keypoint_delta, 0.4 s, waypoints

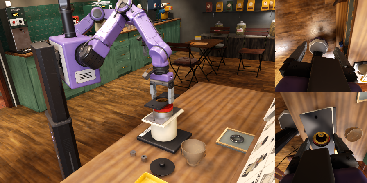R 76 422 930, 0 100 0, 78 0 -63, 79. L 54 380 1591, 0 100 0, 52 0 -85, 94. Base. Camera 633, -3 38 93, 100 8 0

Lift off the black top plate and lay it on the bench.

R556496650507501493491501505 L500500500499500501499500501 B500500500
